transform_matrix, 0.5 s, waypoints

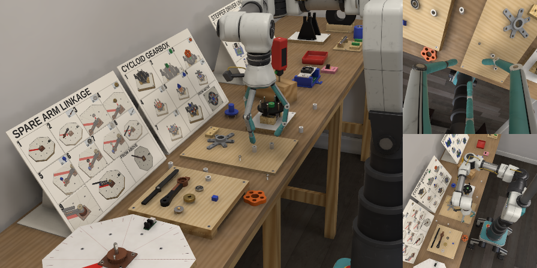R 327 97 104, 0 -1 -100, -9 -100 1, 71, tips 0 -42 199, 36 21 199, -37 21 199. Camera -207 1316 770, 46 -77 -44, -87 -48 -6
matrix: 0.996 -0.090 -0.002 0.327 -0.090 -0.996 -0.010 0.097 -0.001 0.010 -1.000 0.104; gripper: 0.071; thumb: 0.000 -0.042 0.199; index: 0.036 0.021 0.199; middle: -0.037 0.021 0.199

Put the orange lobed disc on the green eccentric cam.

matrix: 0.890 -0.456 -0.002 0.282 -0.456 -0.890 0.002 0.241 -0.003 -0.001 -1.000 0.059; gripper: 0.072; thumb: 0.000 -0.043 0.199
